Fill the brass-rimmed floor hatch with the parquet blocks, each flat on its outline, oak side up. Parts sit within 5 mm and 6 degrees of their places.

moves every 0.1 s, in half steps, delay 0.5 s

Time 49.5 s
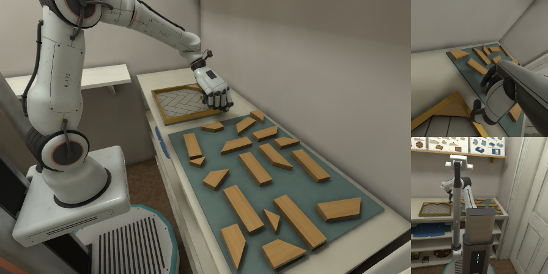C538 R510606435501600502566501425027t523533654i523600656m509562605r486557594l470555584e420503382

R501508498
R498506499
hold
hold
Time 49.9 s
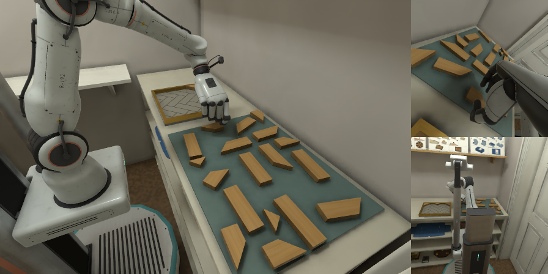C538 R508608420500600501546501411027t523533654i523600656m509562605r486557594l470555584e421502379

hold
R500504500
R500510500
R500516500
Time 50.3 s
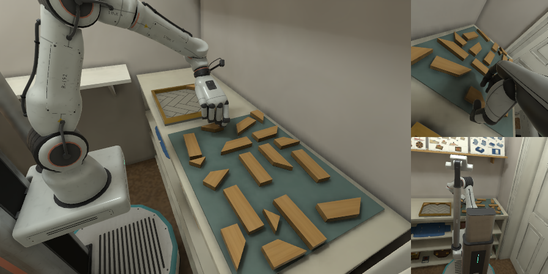C538 R508610420500600500546500411027t523533654i523600656m509562605r486557594l470555584e422502380

R500516500
R500514500
R499510497
R499506497
hold
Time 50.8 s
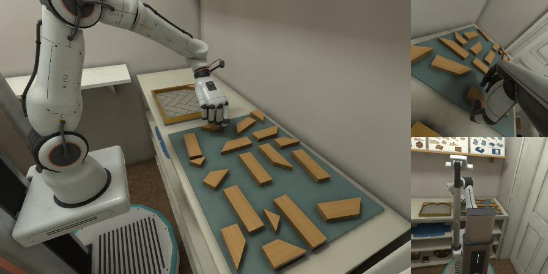C538 R508612420500600500546500411027t523533654i523600656m509562605r486557594l470555584e423503381

hold
Rt501504500i500497500
Rt501507500i500495500
Rt501506500i501495500
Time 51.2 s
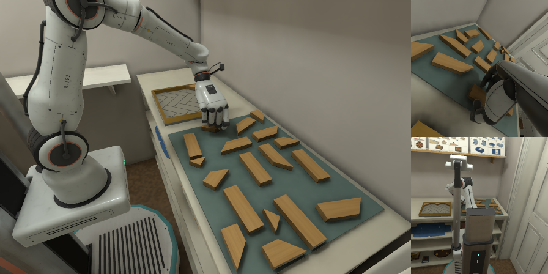C538 R508615420500600500546500411027t523533654i523600656m509562605r486557594l470555585e424504382

R499500497i501495500
Rt500500499i500497499
Rt500506497i501493497m500500496r500500497l500501497
Rt501512496i502488495r500500496l501500496
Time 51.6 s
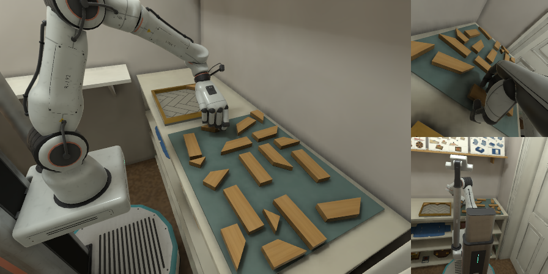C538 R508615420500600500546500411021t524537655i524597656m509562605r486557594l470555584e424504382

Rt501513496i502488495m500500495r500500496l501501496
R498498499t501514496i502486495m500500495r500500496l501501496
R499492497r500500496
R499486497m500500496r499500496l500501497
R501478498t501515495m500500496r499501496l500501497
R498472499
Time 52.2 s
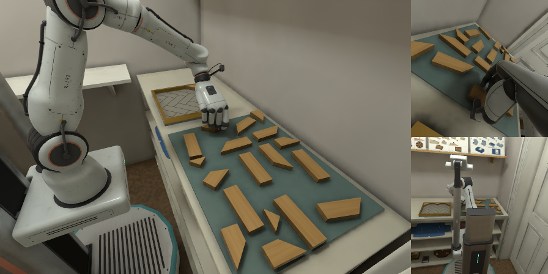C538 R509615420500600500546500411021t524537654i524596656m509562602r486557590l470556581e424503382

R499470497m500500496r500501496l500501497
R499476497m500500496l500501497
R499484497
R498490499m500501497r500502498l500501498
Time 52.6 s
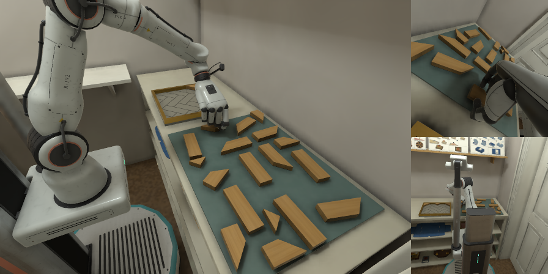C538 R509613420500600500546500411021t524537655i524595657m509562595r486557585l470558577e423503381

hold
hold
Rm500501500r499502499
hold
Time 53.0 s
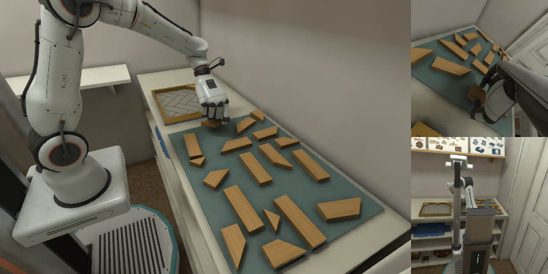C538 R508608420500600500546500411021t524537655i524595657m509562591r486558581l469559573e422502380

R501496498
R499490506500492500500
R500482515500480500500
R499478528501466498500
R498478540503454499500
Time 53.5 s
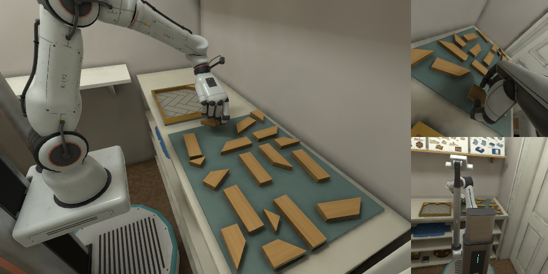C538 R508607421500600500546500411022t524537655i524595657m509564589r486561579l469560572e422502380

R496484550502446501500
R496492555500440500500
R494498559503436499500
R493498558504434500500
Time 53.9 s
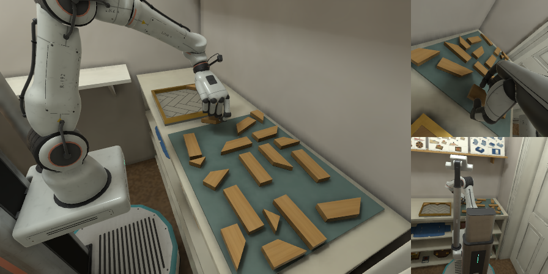C538 R509604424500600499558500419022t524537655i524595657m509564589r485561579l469560572e419501379

R490496559503436499500
R489496561503434499500
R487498562504434500500
R487496560506436501500
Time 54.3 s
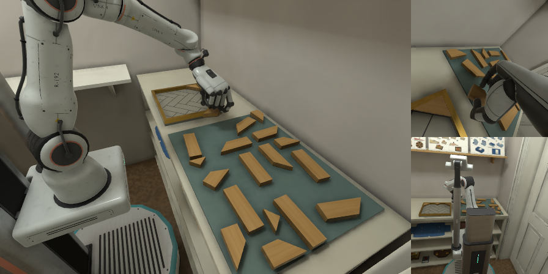C538 R508603437499600499588500452022t524537655i524595657m509564589r485561579l469560572e414499376

R485496561506436501500
R483496560504436500500
R483496556504440500500
R485496550506448501500
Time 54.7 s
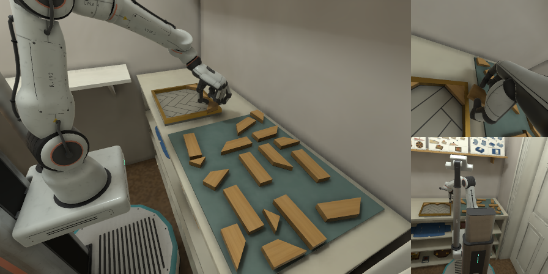C538 R506603452499600498600501505022t524537655i524595657m509564589r485561579l469560572e412498373

R487496546506452501500
R485498541506454501500
R482498542506454502500
R484496543504454502500
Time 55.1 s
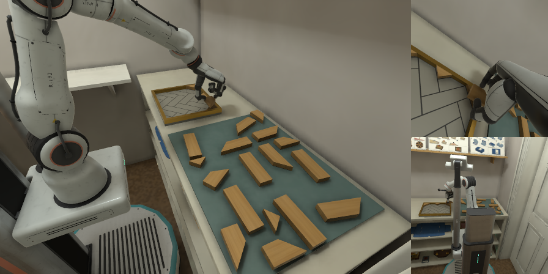C538 R502603463499600498589502545022t524537655i524595657m509564589r485561579l469560572e413498373

R481496544504454502500
R481500540506458502500
R485506530506468502500
R492510518504480502500
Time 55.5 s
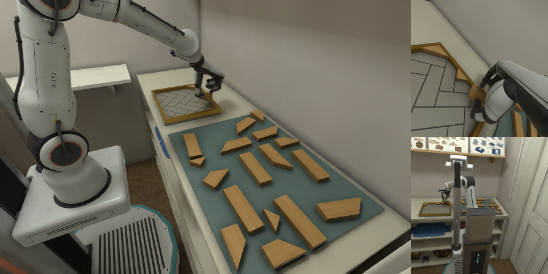C538 R499603474499600499568501574022t524537655i524595657m509564589r485561579l469560572e416499375

R496512505
R498510499
R499508497
R499504497
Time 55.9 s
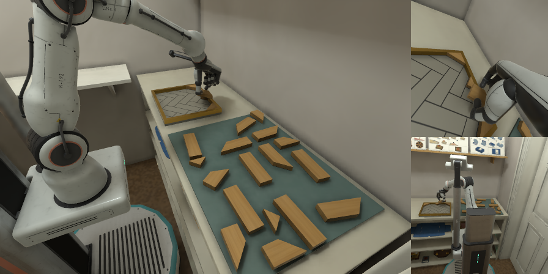C538 R496604482500600499542501591022t524537655i524595657m509564589r485561579l469560572e420501380

R500500496502500501500
hold
hold
hold
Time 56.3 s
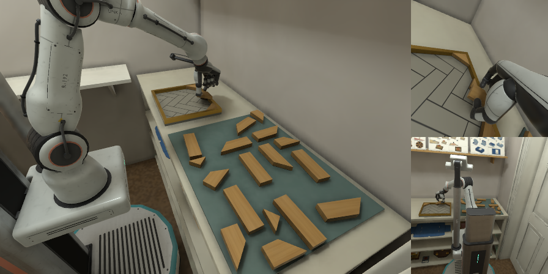C538 R495607484499600500539500592022t524537655i524595657m509564589r485561579l469560572e421502381

R496500498
R496502500497500501500
R497504501
R500506500
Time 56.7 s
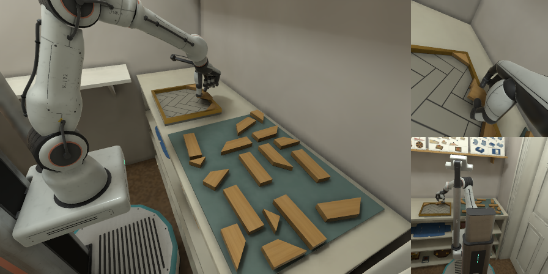C538 R495607483499600501539500592022t524537655i524595657m509564589r485561579l469560572e422502381

R499510497
R500514496
R499514497
R499514497
R501512498
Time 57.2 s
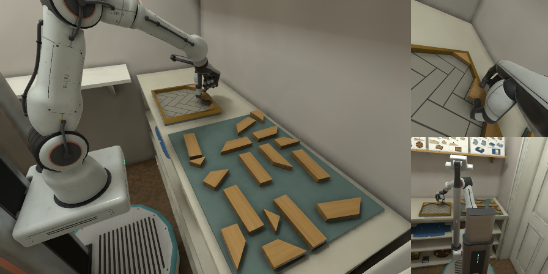C538 R495608484498600499539501592022t524537655i524595657m509564589r485561579l469560572e422503382

R501506498
R501500498
R501498498
hold
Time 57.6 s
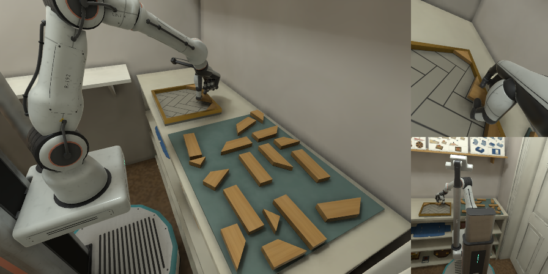C538 R495612484498600499539501592022t524537655i524595657m509564589r485561579l469560572e423504383

hold
Rt501511496i501490497
Rt500504499i500497499
Rt500499500i500501500
Rt500498500
Rt500497500i500503500
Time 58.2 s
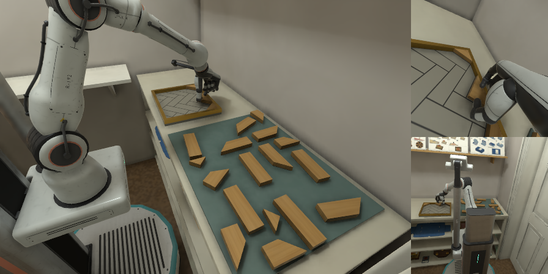C538 R495613484498600500539501592022t524537655i524595657m509564589r485561579l469560572e424504383

Rt500497500i500504500
Ri499504500
Ri499503500
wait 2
Rr501500500l499500500
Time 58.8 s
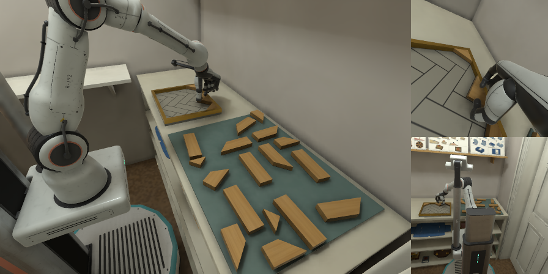C538 R495613484498600500539501592026t524534655i524598656m509564589r485561579l469560572e424504383

R499492497
R499486497
R499478497m500499505r500499502l500500502
R502474494m500499508r499499505l502497506
R514476487500496500500i500499500m500499508r499498505l503495506
R530482476500492500500m500500509r500497509l501499505
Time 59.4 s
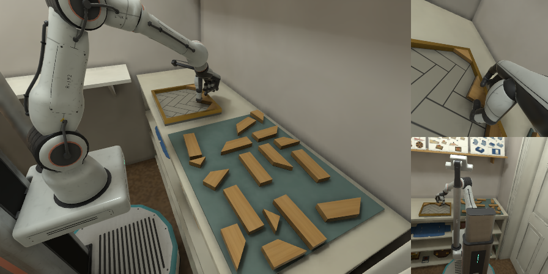C538 R495613484498600499539501592028t524533655i523600656m509564589r486561579l468560572e424504383

R553488462500486500500m500499508r500499506l501500503
R571494446500480500500t500500499m500499506r500501505l501500502
R587498429502474501500r500500503l501500502
R591498419502472501500m500500501r500500503l500500502
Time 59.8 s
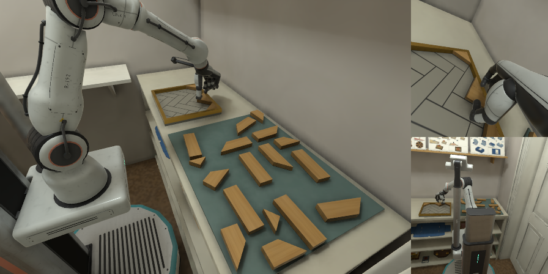C538 R496609483499600500539501592027t524533655i523600656m509563595r486560583l468557576e423503382

R595498410500470500500r500499502l500500502
R590498408500470500500m500500501r500499502l500500502
R585500404500470500500l501500502
R583498398500470500500
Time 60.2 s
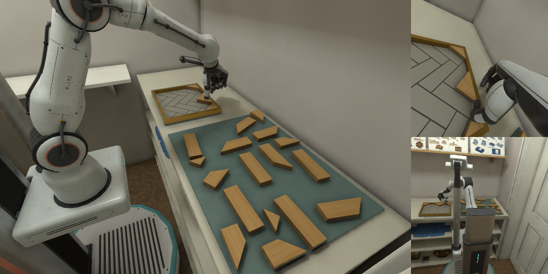C538 R509607474499600499527501596026t524533655i523600656m509562604r486559590l470556580e431506380

R577500396500472500500l501499501
R574500393498472499500l500499501
R572500387497470501500
R564500390497472501500
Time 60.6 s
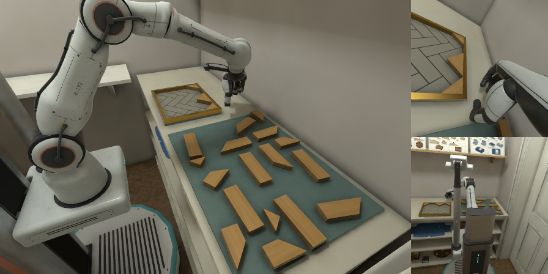C538 R531607453500600500501500600026t524533654i523600656m509562605r486557594l469556583e446514377

R556502395497474501500
R544500408497478501500
R532504426497482501500
R519510451497488501500
